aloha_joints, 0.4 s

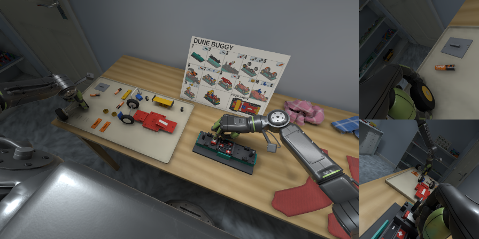R joints 45 26 -59 76 113 -65 -75, 422 10 72, -17 43 -89, -14 88 45, 0, tips 21 44 80, 17 46 124, 6 43 75, -10 40 66, -22 39 60. L joints 36 84 -67 79 47 -46 86, 379 673 41, 0 0 -100, -43 -90 0, 56, tips 15 -12 124, 24 -83 125, 7 -83 125, -10 -41 64, -21 -39 58. Torso joints 447. Base. Head 22 55. Camera 84 30 625, 54 22 -82, 38 -93 0
[0.632, 1.468, -1.176, 1.370, 0.816, -0.811, 1.496, 0.59, 0.015, -0.012, 0.124, 0.024, -0.083, 0.125, 0.007, -0.083, 0.125, -0.010, -0.041, 0.064, -0.021, -0.039, 0.058, 0.787, 0.453, -1.038, 1.335, 1.976, -1.127, -1.313, 0.00, 0.021, 0.044, 0.080, 0.017, 0.046, 0.124, 0.006, 0.043, 0.075, -0.010, 0.040, 0.066, -0.022, 0.039, 0.060, 0.447, 0.000, 0.000, 0.000, 0.388, 0.955]

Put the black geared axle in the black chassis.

[0.641, 1.485, -1.165, 1.390, 0.830, -0.829, 1.481, 0.37, 0.015, -0.028, 0.122, 0.023, -0.074, 0.125, 0.006, -0.072, 0.123, -0.010, -0.041, 0.061, -0.021, -0.040, 0.055, 0.783, 0.453, -1.048, 1.334, 1.954, -1.123, -1.305, 0.00, 0.021, 0.045, 0.080, 0.017, 0.043, 0.123, 0.006, 0.044, 0.075, -0.010, 0.040, 0.066, -0.022, 0.039, 0.060, 0.446, 0.000, 0.000, 0.000, 0.388, 0.955]
